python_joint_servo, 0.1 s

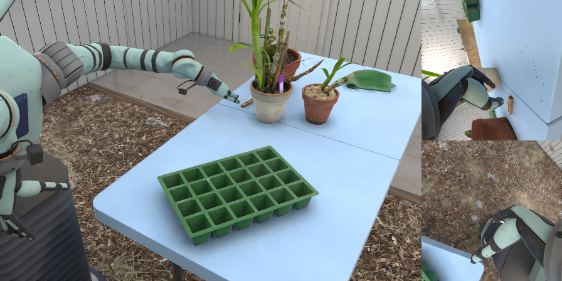R joints 98 58 -45 122 -127 137 -37, 451 -90 200, 17 62 -77, -21 -74 -64, 81, tips 13 -11 103, 18 89 104, 3 89 105. L joints -30 57 47 110 -140 42 133, 376 675 49, 23 72 -66, -95 30 -1, 16, tips 13 -19 104, 13 -59 105, 5 -37 62. Torso joints 104. Camera 955 -357 683, -45 70 -56, 84 54 0
right.servo_j([1.718, 1.005, -0.787, 2.122, -2.215, 2.387, -0.651])
right.gripper.move(0.081)
right.move_thumb(0.013, -0.011, 0.103)
right.move_index(0.018, 0.089, 0.104)
right.move_middle(0.003, 0.089, 0.105)
left.servo_j([-0.526, 0.988, 0.819, 1.918, -2.444, 0.738, 2.317])
left.gripper.move(0.016)
left.move_thumb(0.013, -0.019, 0.104)
left.move_index(0.013, -0.059, 0.105)
left.move_middle(0.005, -0.037, 0.062)
torso.move(0.104)

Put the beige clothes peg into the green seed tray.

left.servo_j([-0.497, 0.981, 0.802, 1.901, -2.530, 0.758, 2.360])
left.gripper.move(0.017)
left.move_thumb(0.012, -0.019, 0.105)
left.move_index(0.012, -0.060, 0.106)
left.move_middle(0.005, -0.037, 0.063)
